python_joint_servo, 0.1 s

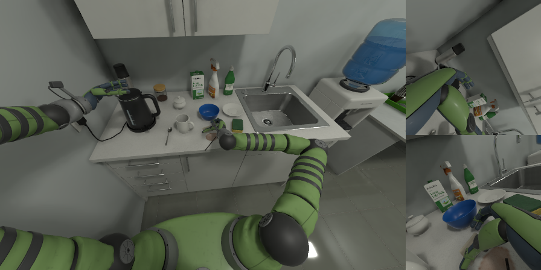R joints -129 -76 -101 136 -153 84 148, 631 -106 22, 58 54 -60, 71 -70 5, 77, tips 15 -5 144, 23 87 144, 6 87 144. L joints 15 -2 -1 121 97 39 -35, 605 258 325, 40 -91 -4, -89 -40 20, 118, tips 15 27 141, 23 -110 144, 6 -110 144. Torso joints 417. Camera 50 -8 618, 66 -7 -75, -11 -99 0
right.servo_j([-2.257, -1.322, -1.771, 2.369, -2.674, 1.473, 2.586])
right.gripper.move(0.077)
right.move_thumb(0.015, -0.005, 0.144)
right.move_index(0.023, 0.087, 0.144)
right.move_middle(0.006, 0.087, 0.144)
left.servo_j([0.269, -0.038, -0.015, 2.116, 1.693, 0.688, -0.603])
left.gripper.move(0.118)
left.move_thumb(0.015, 0.027, 0.141)
left.move_index(0.023, -0.110, 0.144)
left.move_middle(0.006, -0.110, 0.144)
torso.move(0.417)

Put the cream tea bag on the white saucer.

right.servo_j([-2.254, -1.341, -1.789, 2.368, -2.699, 1.474, 2.584])
right.move_thumb(0.015, -0.006, 0.144)
right.move_middle(0.006, 0.088, 0.144)
left.servo_j([0.270, -0.035, -0.016, 2.120, 1.700, 0.692, -0.614])
torso.move(0.420)
